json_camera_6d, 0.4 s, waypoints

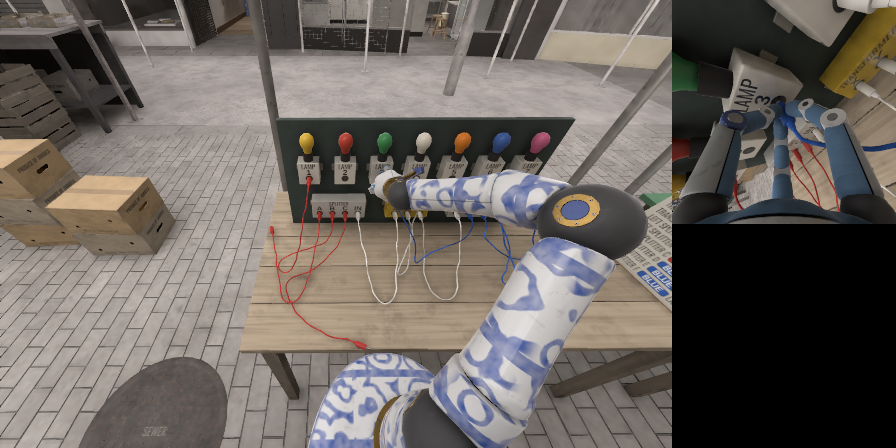R 152 -137 838, -2 -27 96, -1 96 27, 9, tips 0 -11 146, 13 3 146, -14 3 146. Base. Head 0 46. Camera 775, 0 -70 -72
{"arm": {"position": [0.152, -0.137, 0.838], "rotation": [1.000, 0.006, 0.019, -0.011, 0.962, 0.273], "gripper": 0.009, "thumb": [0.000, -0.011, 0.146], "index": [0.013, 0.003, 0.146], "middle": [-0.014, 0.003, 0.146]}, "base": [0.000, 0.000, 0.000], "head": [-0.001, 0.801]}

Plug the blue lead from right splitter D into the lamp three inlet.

{"arm": {"position": [0.151, -0.140, 0.840], "rotation": [1.000, 0.007, 0.018, -0.012, 0.962, 0.274], "gripper": 0.000, "thumb": [0.000, -0.007, 0.144], "index": [-0.003, -0.003, 0.137], "middle": [0.002, -0.003, 0.138]}, "base": [0.000, 0.000, 0.000], "head": [-0.003, 0.800]}
